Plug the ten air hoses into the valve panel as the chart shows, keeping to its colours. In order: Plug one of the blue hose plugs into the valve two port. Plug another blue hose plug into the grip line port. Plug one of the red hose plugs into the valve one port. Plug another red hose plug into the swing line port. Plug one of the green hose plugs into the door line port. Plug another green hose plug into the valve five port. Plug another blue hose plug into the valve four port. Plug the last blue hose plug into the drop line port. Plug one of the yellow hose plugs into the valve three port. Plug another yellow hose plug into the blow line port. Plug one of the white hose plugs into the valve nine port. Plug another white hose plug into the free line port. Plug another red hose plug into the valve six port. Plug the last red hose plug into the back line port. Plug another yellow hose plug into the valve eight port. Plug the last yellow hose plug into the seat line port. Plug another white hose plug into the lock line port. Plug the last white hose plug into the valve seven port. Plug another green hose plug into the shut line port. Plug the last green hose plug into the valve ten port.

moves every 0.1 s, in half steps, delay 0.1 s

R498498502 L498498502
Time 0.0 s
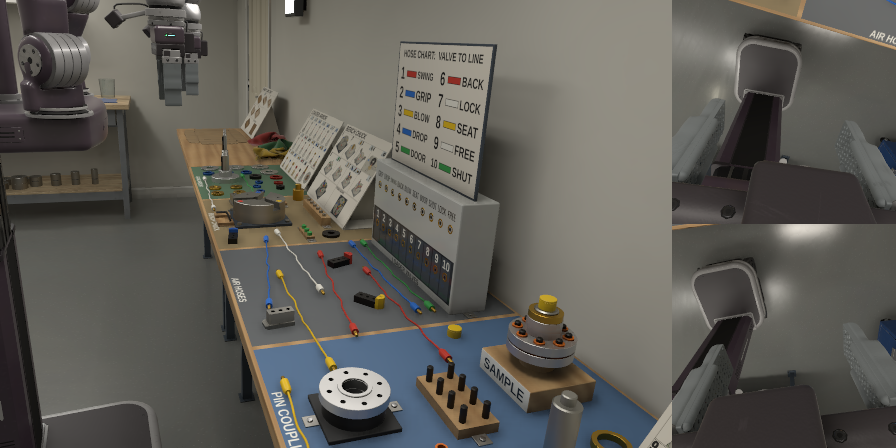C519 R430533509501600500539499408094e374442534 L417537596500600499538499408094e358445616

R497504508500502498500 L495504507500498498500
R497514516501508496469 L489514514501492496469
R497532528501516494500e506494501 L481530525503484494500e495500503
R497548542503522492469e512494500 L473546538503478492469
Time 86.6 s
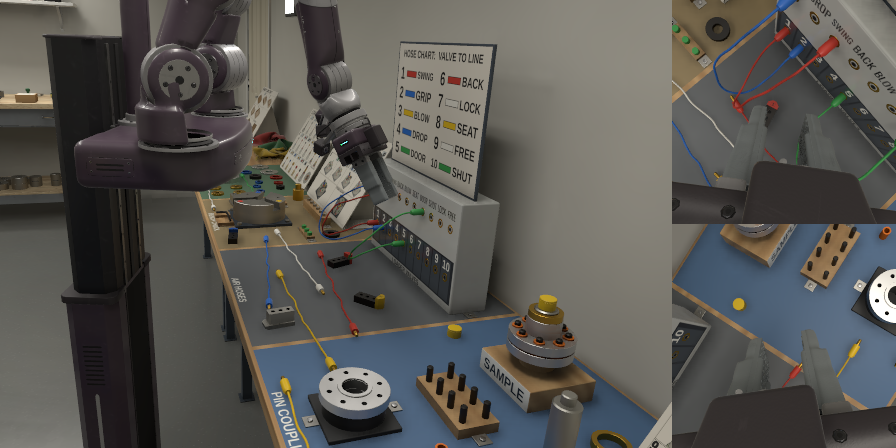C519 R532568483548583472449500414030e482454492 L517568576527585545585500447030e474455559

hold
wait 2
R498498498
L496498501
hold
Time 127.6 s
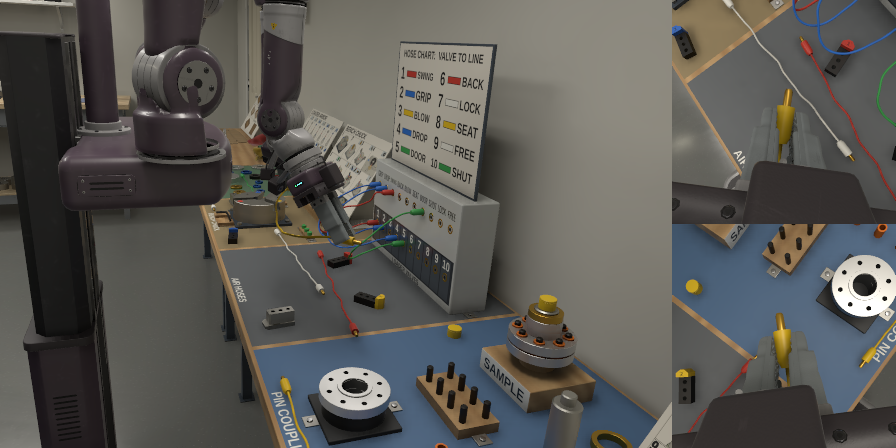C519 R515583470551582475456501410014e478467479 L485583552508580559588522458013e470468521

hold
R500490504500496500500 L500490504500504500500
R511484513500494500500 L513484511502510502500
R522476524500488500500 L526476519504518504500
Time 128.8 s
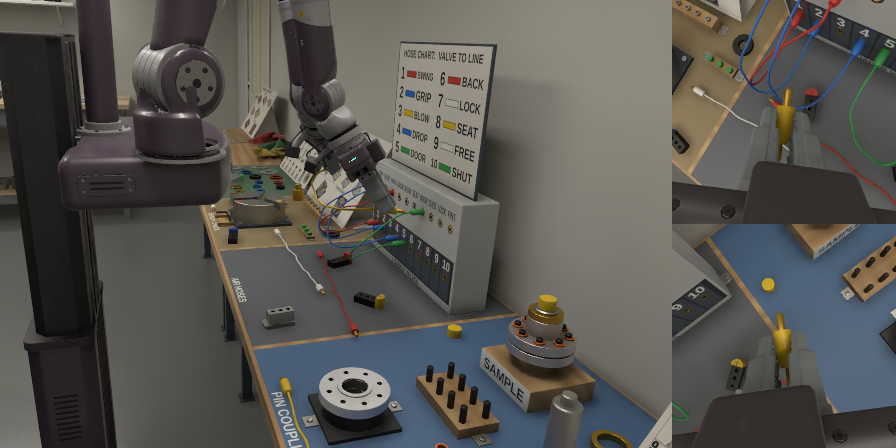C519 R538575495557582494490500401014e484463482 L511575572526578557560534427013e473464539

R550492561502470498500 L556498540506524501500
R544492565502470500500 L553502529506522503500
R539492570500470500500 L554508519506522503500
R530492579500470500500 L556522502504524502500
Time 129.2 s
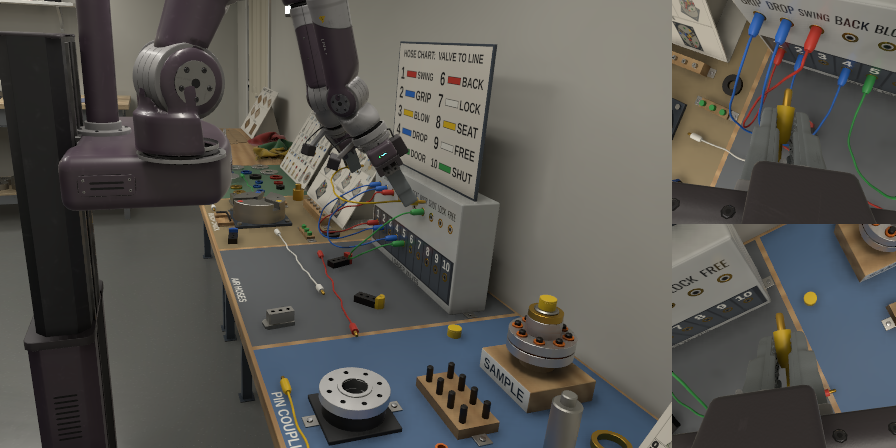C519 R548574509557582506511499401014e489465485 L523575579533576556547538420013e476467545

R520492586502470498500 L556534483504524502500
R510494583502474498500 L549544477506522501500
R505496573502478500500 L540552480504520500500
R501504550502484500500 L526564497502514500500
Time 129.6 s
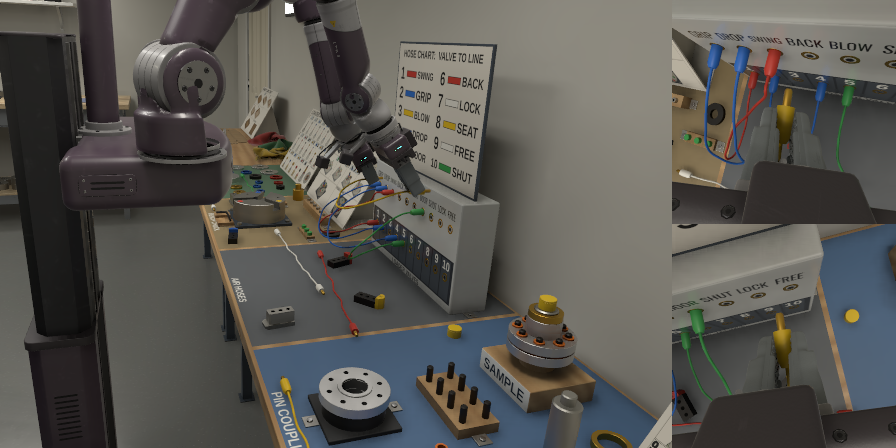C519 R551573526555582516529499404014e491468491 L534584576540575553533542415013e484477544

R501512528 L517572516500508500500
R503520512 L507578529500504498500
R504522504500498500500 L503578534
R502522500 L500580536
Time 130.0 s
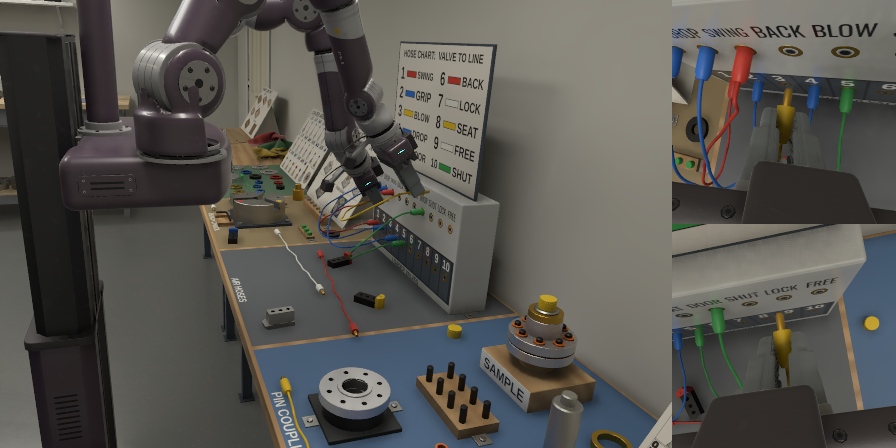C519 R553577530554582519533500405014e493472493 L537601582542574552530543415013e490491549

R502522500 L500580536
R502520500 L499576534
R502520500 L499568532
R502514500 L500552524
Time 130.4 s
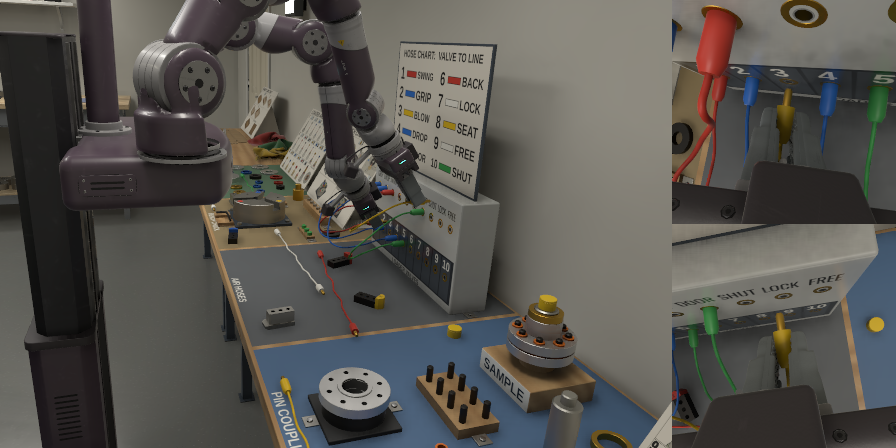C519 R554582530554582519533500406014e494476494 L537616590542574552530543415013e493507555

R498508498 L499536514
R498502498 L495518506
L496504500
hold
